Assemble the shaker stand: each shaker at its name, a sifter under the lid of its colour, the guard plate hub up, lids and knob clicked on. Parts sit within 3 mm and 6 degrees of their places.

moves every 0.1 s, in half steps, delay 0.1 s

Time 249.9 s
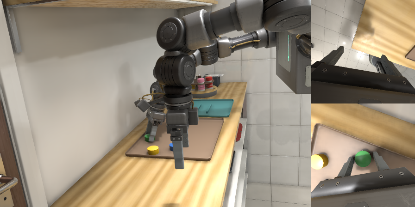C516 R481624555467594491475500597059e555540591 L510584422500600500519500598110e566497403

R500500500500500500460
R500500500500500500490
R500500500500500500490
R500500500500500500490
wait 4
R501480502
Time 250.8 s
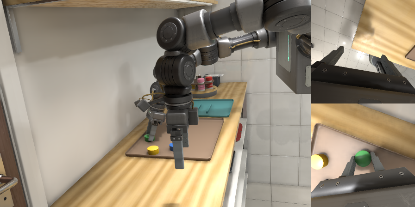C516 R481624555467594491475500597044e555540591 L510584422500600500519500598110e566497403

R506462508500502500500e492466525
R517456524500504500500
R533462543500508500500
R551470565500512500500
R566478585500514498500
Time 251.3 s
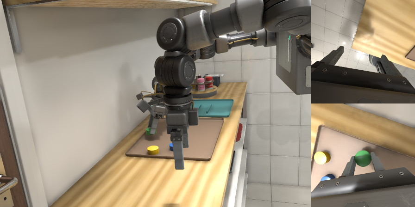C516 R485617559466594493478500597044e554533602 L510584421500600500519500598110e566497403

R572482595500516498500e521484624
R575484593499516498500e527482615
R575484593500516500500e533484612
R572484595500516498500e538488603
R570482598500516498500e543484598
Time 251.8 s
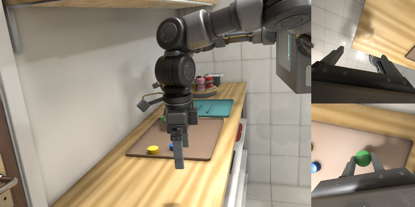C516 R503612582465594497491500600044e559529632 L510584422500600500519500598110e565497403

R567484600500518498500e548484593 Le502498500
R567484600500518500500e553488590
R565484601500516500500e558484587
R564482603500516498500e565486585
R563484601500516498500e568490579
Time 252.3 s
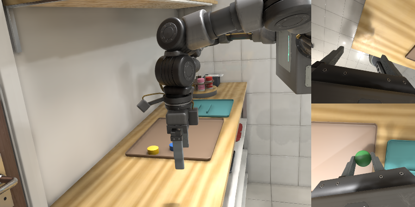C516 R520607607465594502506500600044e572525656 L510584422500600500519500598110e566497403

R560484602500518498500e577492577
R559482602500518500500e583486575
R558484606500516500500e587486569
R556484603500516498500e590494564
R555482607500516498500e593498559
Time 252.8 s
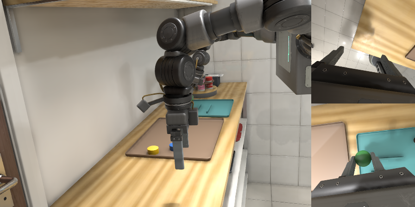C516 R535603633466594507520500598044e592522676 L510584422500600500519500598110e566497403

R555484607500516498500e598498554
R551482606500516500500e598494545
R549484608500518500500
R547482607500518500500
R545482609500516500500
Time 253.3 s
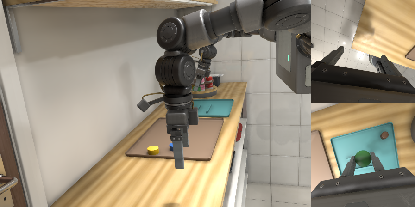C516 R549598661468594512534500594044e618521689 L510584422500600500519500598110e566497403

R544482611502516500500
R542484610502516500500
R540484610500518500500
R540482610500518500500
R540482612500516500500
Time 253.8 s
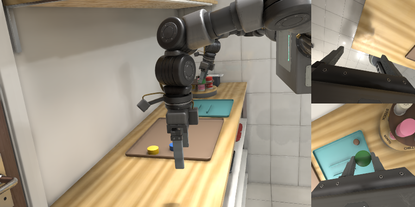C516 R560594689470594516548500588044e639523694 L510584422500600500519500598110e566497403

R536482611502516500500
R533486614502516499500
R529492614502516499500
R529496615502518500500
R527496613502518500500e492494498
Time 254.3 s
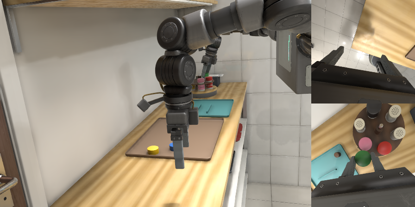C516 R570590718473594520560500580044e647524694 L510584422500600500519500598110e566496403

R528496609502516500500e480490497
R524498600502514500500e471492500
R518506580502512500500e472496498
R512512556502510499500
R503518530
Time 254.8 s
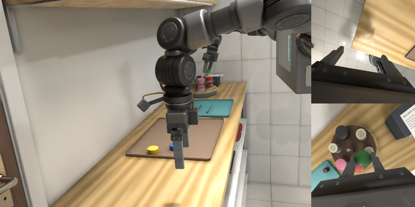C516 R577590744475594523570501572044e643523694 L510584422500600500519500598110e566497403

R501520513
R500516502
R500512500
hold
R500504498
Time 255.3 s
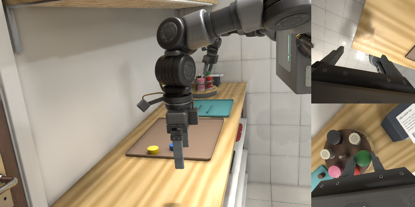C516 R577594748476594525571500570044e641523694 L510584422500600500519500598110e566497403

hold
hold
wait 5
R500502500
R500504500
R500506500
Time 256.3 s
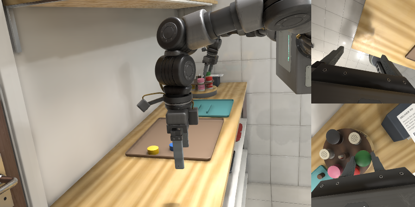C516 R577595748476594525571500570044e641524694 L510584422500600500519500598110e566497403

R500508500
R500510500
R500510500
R500510500
R500510500
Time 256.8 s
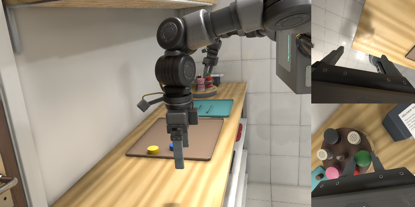C516 R577598748476594525571500570044e641524694 L510584422500600500519500598110e566497403

R500512500
R500512500
R500510500
R500508500
hold
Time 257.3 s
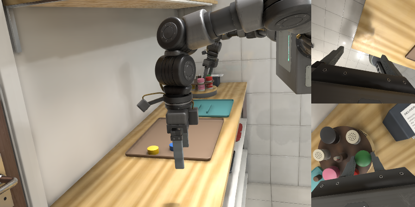C516 R577600748476594525571500570044e640525694 L510584422500600500519500598110e566497403

R500504500
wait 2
R500508500
R500514500
R500516500
R500520500
hold
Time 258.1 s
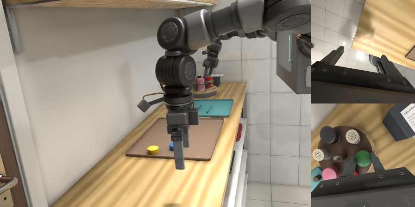C516 R577601748476594525572499570044e641526694 L510584421500600500519500598110e566497403

hold
hold
R500508502
R500500502
R500496500
R500492500
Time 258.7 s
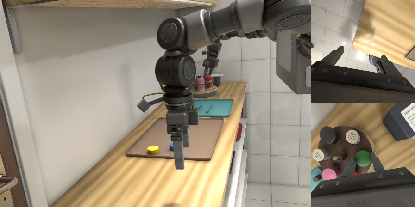C516 R577601748476594525571500570044e641526694 L510584422500600500519500598110e566497403

hold
hold
hold
hold
hold
hold
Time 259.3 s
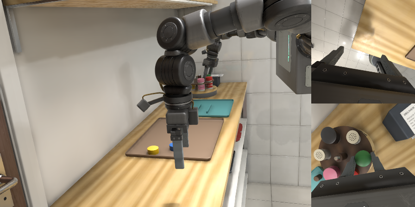C516 R577600748477594525571499570044e640525694 L510584422500600500519500598110e566497403

R500502498
R500506498
hold
R500502500500500502510
hold
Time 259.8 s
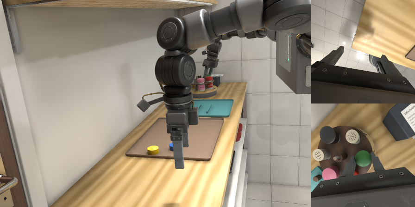C516 R577601748476594525571500570044e641525694 L510584422500600500519500598110e566497403

hold
hold
hold
hold
hold
R500478500
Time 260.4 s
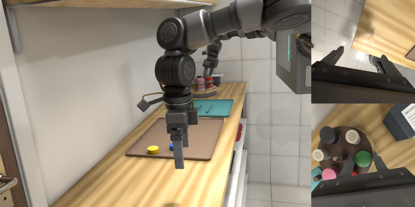C516 R577601748476594525571500570054e641526694 L510584422500600500519500598110e566497403

R498458500
R497442493
R496444483500498498505
R489462460500494498500
R481484438500490500500
